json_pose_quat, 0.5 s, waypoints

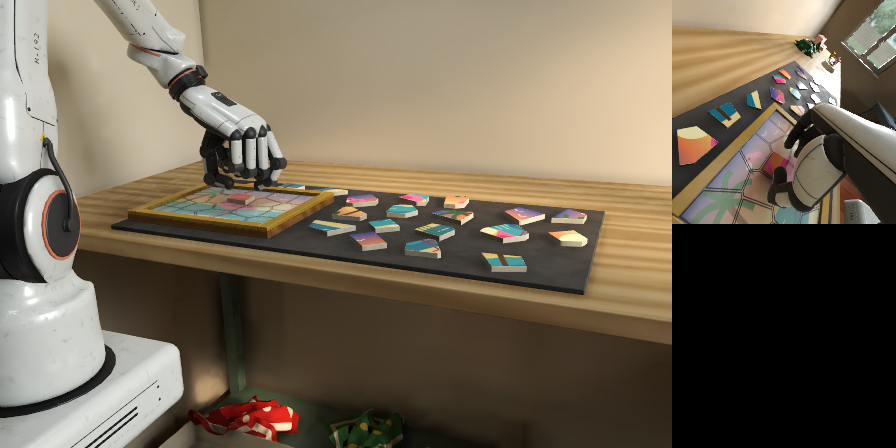R 556 19 39, 0 0 -100, 9 -100 0, 22, tips 24 36 155, 24 97 157, 9 62 105, -14 57 93, -30 56 85. Camera -384 -569 309, 88 38 -29, 39 -92 -3
{"arm": {"position": [0.556, 0.019, 0.039], "rotation": [0.001, 0.999, 0.044, -0.001], "gripper": 0.022, "thumb": [0.024, 0.036, 0.155], "index": [0.024, 0.097, 0.157], "middle": [0.009, 0.062, 0.105], "ring": [-0.014, 0.057, 0.093], "little": [-0.030, 0.056, 0.085]}}

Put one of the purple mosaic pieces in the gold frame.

{"arm": {"position": [0.484, -0.158, 0.042], "rotation": [0.001, 0.972, 0.233, -0.001], "gripper": 0.021, "index": [0.024, 0.096, 0.157], "ring": [-0.014, 0.057, 0.094]}}
